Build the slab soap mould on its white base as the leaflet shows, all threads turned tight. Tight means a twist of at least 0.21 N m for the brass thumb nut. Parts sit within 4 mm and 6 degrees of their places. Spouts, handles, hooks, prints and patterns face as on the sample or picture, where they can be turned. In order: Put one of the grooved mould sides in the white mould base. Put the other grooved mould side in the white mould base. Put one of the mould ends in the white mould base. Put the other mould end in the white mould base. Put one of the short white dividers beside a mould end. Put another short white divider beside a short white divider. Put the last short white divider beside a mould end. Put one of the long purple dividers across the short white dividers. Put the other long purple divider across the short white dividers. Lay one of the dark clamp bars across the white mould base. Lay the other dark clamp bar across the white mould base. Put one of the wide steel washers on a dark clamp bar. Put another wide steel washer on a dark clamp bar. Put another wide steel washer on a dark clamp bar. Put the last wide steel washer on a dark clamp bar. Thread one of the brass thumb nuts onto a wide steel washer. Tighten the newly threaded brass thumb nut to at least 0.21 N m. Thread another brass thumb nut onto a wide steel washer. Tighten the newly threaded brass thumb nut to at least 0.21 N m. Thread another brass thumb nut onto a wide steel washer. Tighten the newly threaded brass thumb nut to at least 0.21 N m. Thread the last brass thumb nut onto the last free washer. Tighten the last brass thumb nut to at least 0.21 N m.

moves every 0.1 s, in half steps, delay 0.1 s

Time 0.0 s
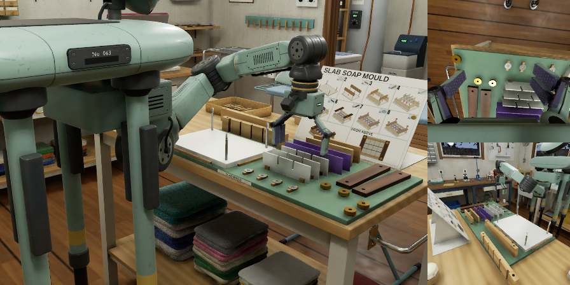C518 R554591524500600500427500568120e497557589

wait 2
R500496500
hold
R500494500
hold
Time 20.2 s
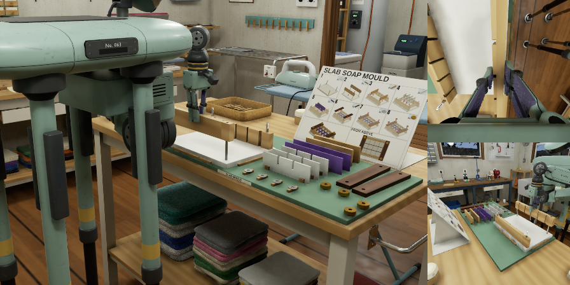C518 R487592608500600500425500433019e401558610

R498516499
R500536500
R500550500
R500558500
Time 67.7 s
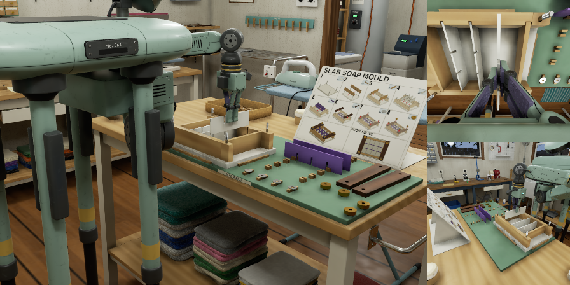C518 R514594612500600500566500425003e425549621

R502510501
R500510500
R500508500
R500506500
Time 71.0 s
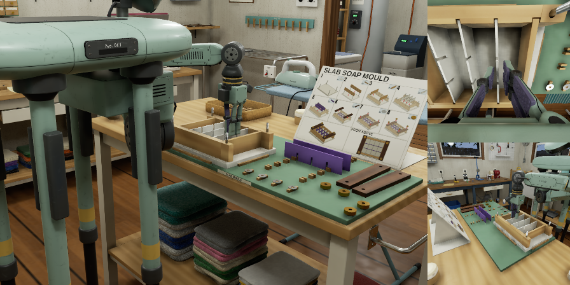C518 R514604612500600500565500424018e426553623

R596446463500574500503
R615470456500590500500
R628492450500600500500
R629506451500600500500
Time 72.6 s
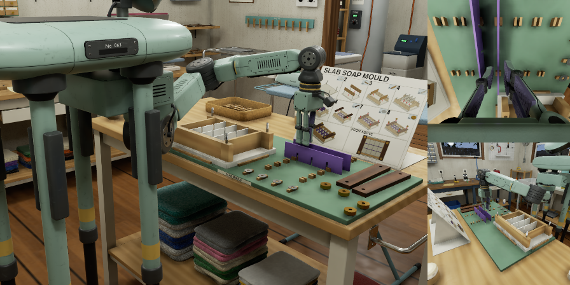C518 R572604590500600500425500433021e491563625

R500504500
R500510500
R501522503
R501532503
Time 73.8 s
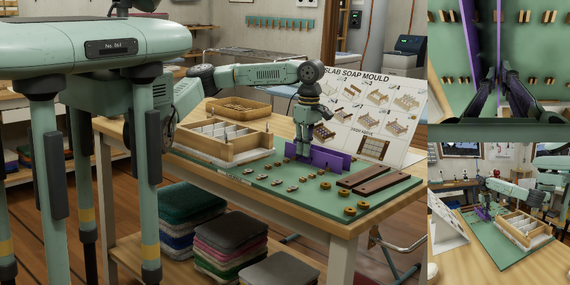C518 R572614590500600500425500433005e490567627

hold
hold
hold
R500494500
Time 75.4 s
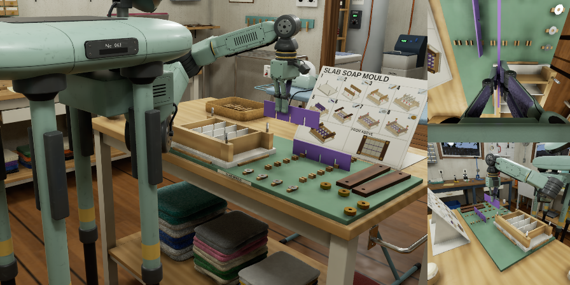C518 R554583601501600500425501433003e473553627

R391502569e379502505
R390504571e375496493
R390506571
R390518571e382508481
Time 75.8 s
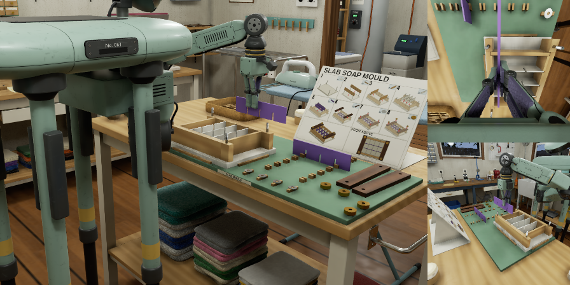C518 R529583617501600500425500433003e448553629

R398534566e390514476
R410546557e404520476
R428550547e421510472
R455538531e448498477
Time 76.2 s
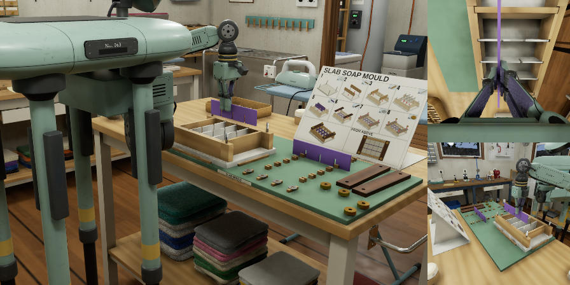C518 R509590630501600500425500433003e425556625

R477522514e475498487
hold
R499504502
hold
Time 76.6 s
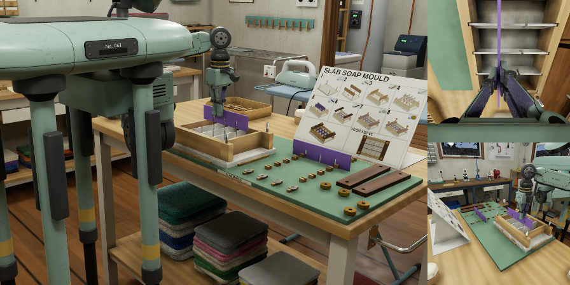C518 R505594633500600500425500433003e418557621

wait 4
R500502500
R498506499
R498508499499500502500
R500510500
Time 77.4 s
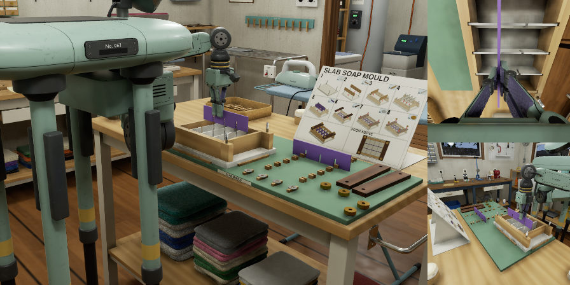C518 R505595633500600500425500433003e418557621

R501508498
R501508498
R500506500
R500506500
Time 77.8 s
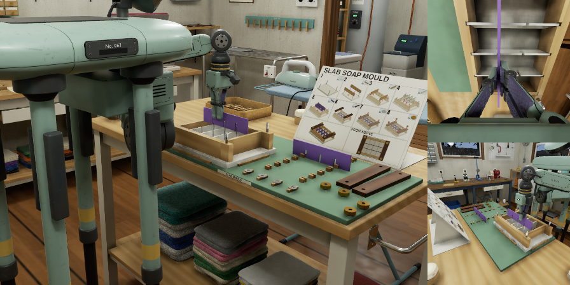C518 R505597633499600499425499433003e418558622

R500504500
hold
hold
R500506500
R500512500
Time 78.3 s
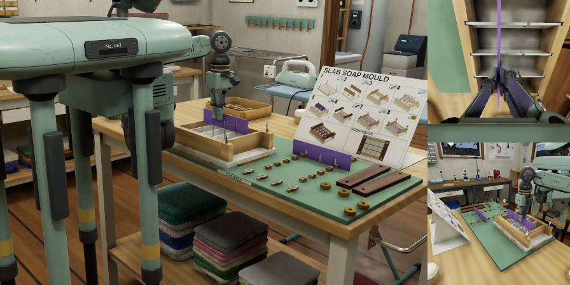C518 R505597633499600499425499433003e418558622

R500526500
R500538500
R500548500
R500544500
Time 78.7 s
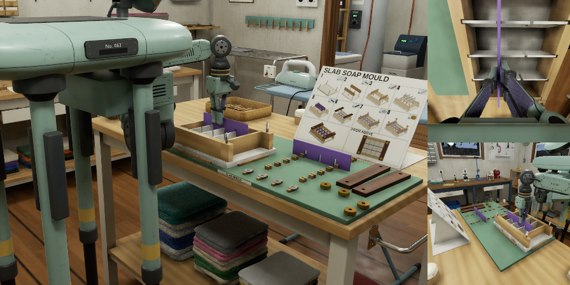C518 R505602633499600499425499433003e418560622

R499534502
R500520500
R500510500
hold
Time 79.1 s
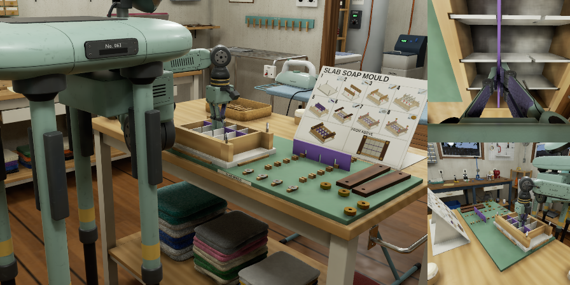C518 R505609633499600499425499433003e417564623

hold
R500502500500500500512
hold
hold
hold
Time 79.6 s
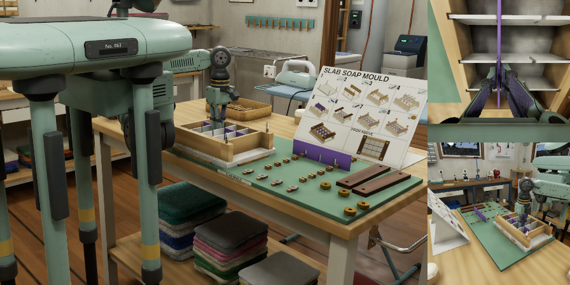C518 R505610633499600499425499433007e417564623

hold
hold
hold
hold
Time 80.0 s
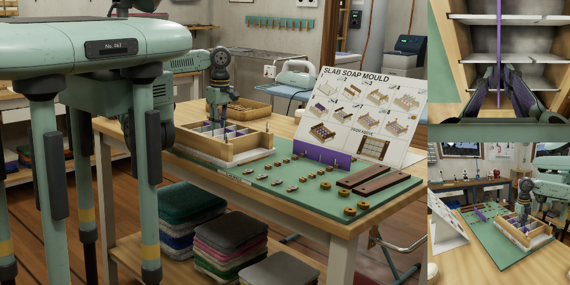C518 R505610633499600499425499433018e417564623

R500494500
R500484500
R503460499
R507438497
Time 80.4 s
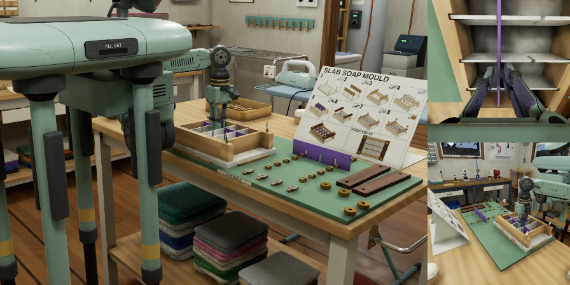C518 R505609633499600499425499433018e417563623

R523422489
R546422479500500500503
R577438463
R600462453
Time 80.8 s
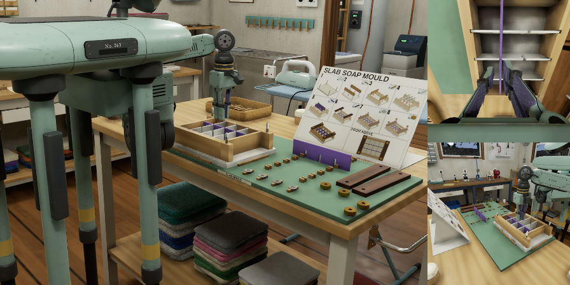C518 R510594631500600499425499433018e423556623

R613484448
R617496443
R619500442501500498500
R621502441e624502509
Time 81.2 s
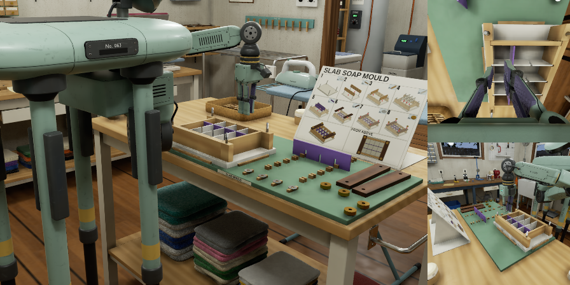C518 R531589620499600499425499433021e444548626

R619506445e626514505
R620516443
R620532443
R616550445
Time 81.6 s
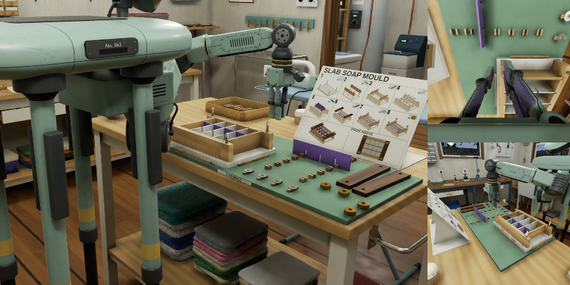C518 R555590609499600499425499433021e469549626

R600560453
R583560462
R553544476
R527526491
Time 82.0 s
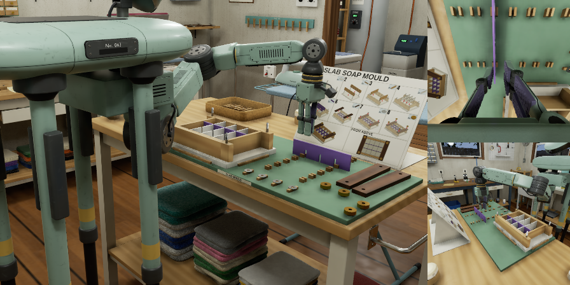C518 R576601598499600500425499433021e490553622

hold
R503504499
hold
hold
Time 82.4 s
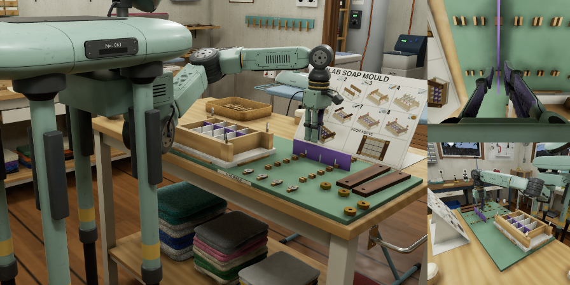C518 R580604597499600500425499433021e493555621

R499500502
hold
hold
hold
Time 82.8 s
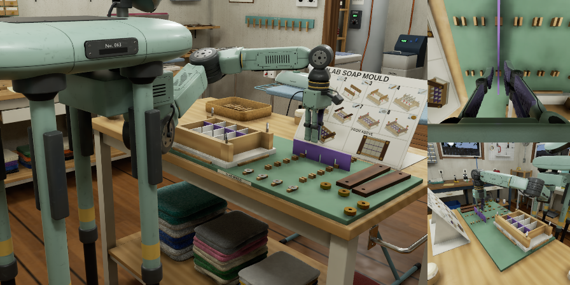C518 R580604597500600500425500433021e493555621

R500504500
R500510500
R499522502
R501532503
R501540503
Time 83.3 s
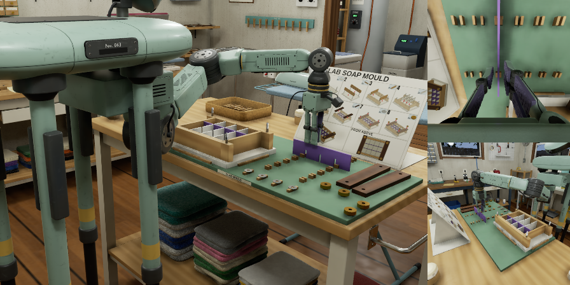C518 R580607597500600500425500433021e493556622

R500538500
R500528500
R500516500501500498479
hold
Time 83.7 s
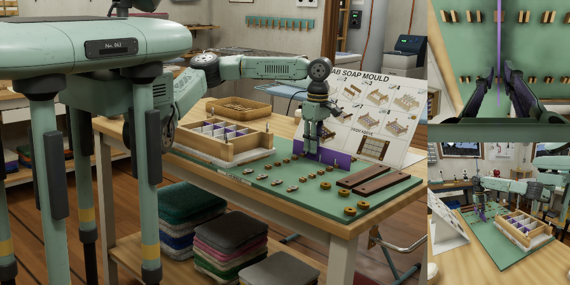C518 R580614597500600500425500433021e493559623

hold
hold
R500498500
hold
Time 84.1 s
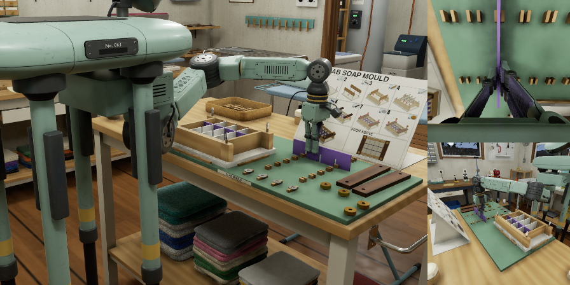C518 R580614597500600500425500433003e493559623

hold
R500494500
R500484500
R500462500
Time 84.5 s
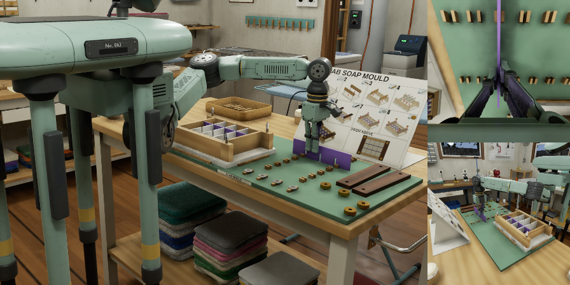C518 R580613597500600500425500433003e493559623

R497440501
R486420503
R469414509
R441410520
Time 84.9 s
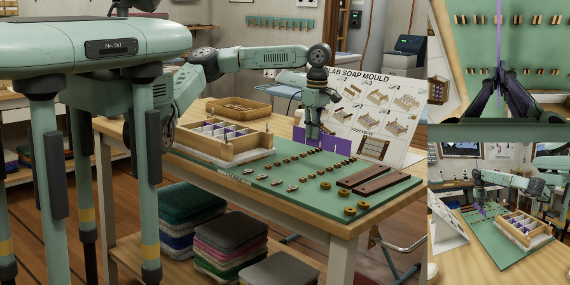C518 R578600598501600500425501433003e492554621

R416416525
R395430533
R381450537
R375474538
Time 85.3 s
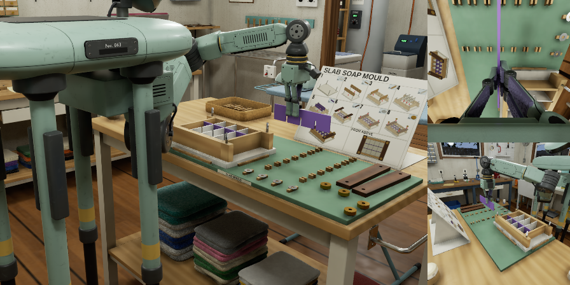C518 R560585603501600501425501433003e477546623

R376492536
R374500540
R374502540
R375504538
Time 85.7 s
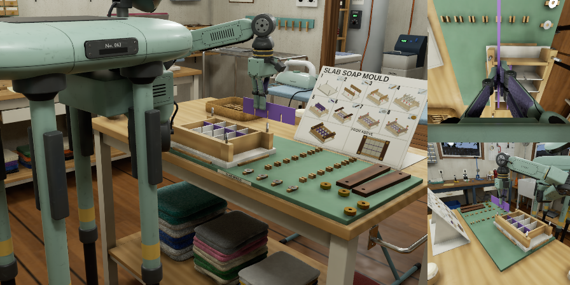C518 R535582611501600501425501433003e452547626

R375506538
R378520537e382530478
R378534537e376520461
R396548532e390522457
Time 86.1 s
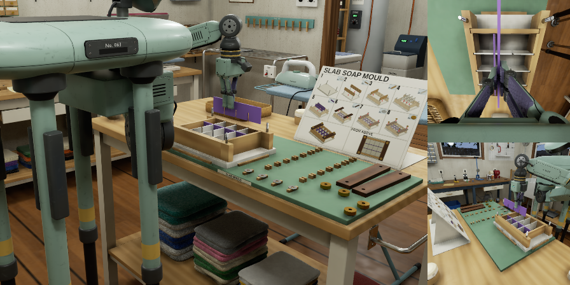C518 R510585619501600501425501433003e428554624

R419550525e414508453
R450540516e444500465
R474520507
R492508502
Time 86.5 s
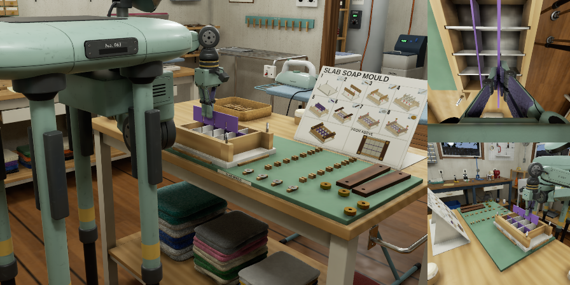C518 R495593623501600500425501433003e409556616

R497504501
hold
hold
hold
hold
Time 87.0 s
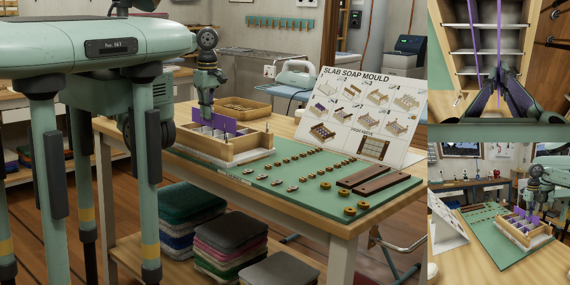C518 R495594623500600500425501433003e407556615

hold
R499502502
R499506502
R499510502
R500510500
R500508500
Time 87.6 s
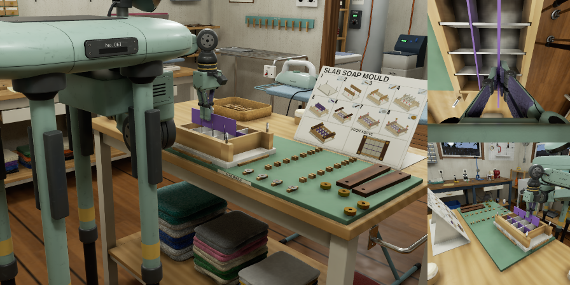C518 R495596624500600500425500433003e407557615

R500508500
R500508500
R500506500
hold
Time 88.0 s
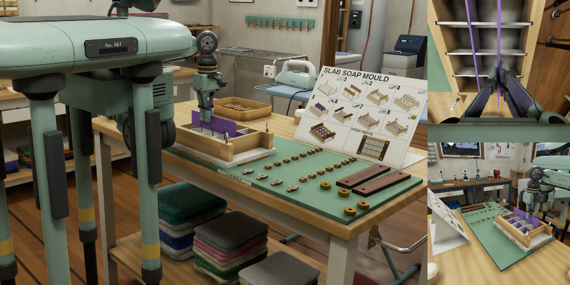C518 R495597624500600500425501433003e407558615

hold
hold
R500506500
R500514500
R500528500
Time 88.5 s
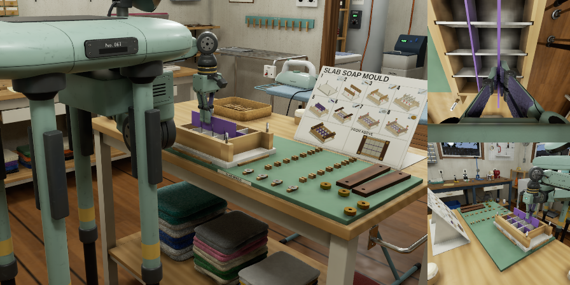C518 R495598624500600500425501433003e407558615

R500538500
R500546500
R500544500
R501534498
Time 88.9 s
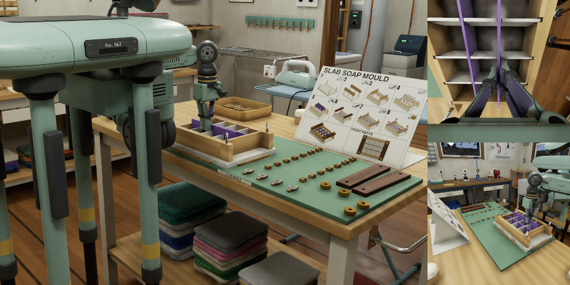C518 R495606624500600500425500433003e406562616

R500520500
R500508500
hold
hold
R500502500499500502512
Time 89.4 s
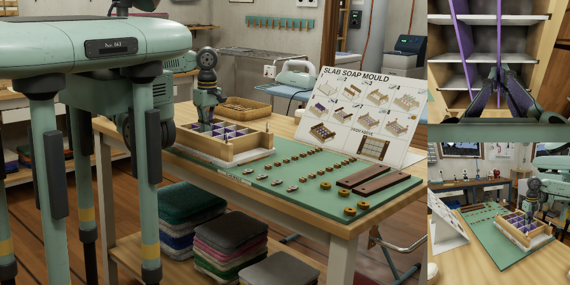C518 R495610624501600500425501433003e405564617

hold
hold
hold
hold
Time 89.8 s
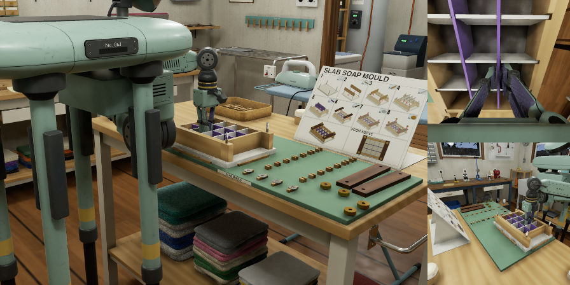C518 R495610624500600500425500433012e406564617

hold
hold
hold
R500492500
